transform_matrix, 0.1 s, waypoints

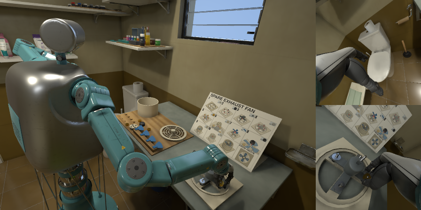R 372 -661 41, 1 -1 -100, 95 -31 1, 13, tips 11 27 124, 22 53 125, 0 56 126. L 366 447 156, 0 0 -100, -91 -42 0, 96, tips 15 12 123, 21 -106 124, 4 -106 125. Base. Camera -194 -767 627, 69 59 -42, 66 -75 4
right matrix: 0.311 0.950 0.006 0.372 0.950 -0.311 -0.007 -0.661 -0.004 0.008 -1.000 0.041; gripper: 0.013; thumb: 0.011 0.027 0.124; index: 0.022 0.053 0.125; middle: 0.000 0.056 0.126
left matrix: 0.424 -0.906 0.002 0.366 -0.906 -0.424 -0.003 0.447 0.003 0.000 -1.000 0.156; gripper: 0.096; thumb: 0.015 0.012 0.123; index: 0.021 -0.106 0.124; middle: 0.004 -0.106 0.125
base: 0.000 0.000 0.000

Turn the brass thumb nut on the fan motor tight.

right matrix: 0.389 0.921 0.005 0.372 0.921 -0.389 -0.005 -0.662 -0.003 0.007 -1.000 0.039; gripper: 0.001; thumb: 0.022 0.053 0.115; index: 0.020 0.039 0.119; middle: 0.005 0.040 0.117
left matrix: 0.418 -0.909 -0.001 0.366 -0.909 -0.418 -0.003 0.446 0.003 0.002 -1.000 0.157
